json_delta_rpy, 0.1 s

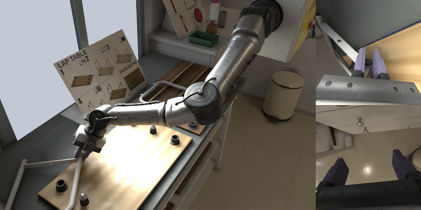R 201 -378 4, 42 6 -91, 14 -99 0, 94. L 374 808 50, 32 45 -83, -61 -57 -54, 15. Base. Camera -226 1188 760, 46 -65 -60, -81 -58 1

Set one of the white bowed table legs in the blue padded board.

{"left": {"position": {"x": 1.9, "y": -6.3, "z": -0.3}, "grip": 0.00}}
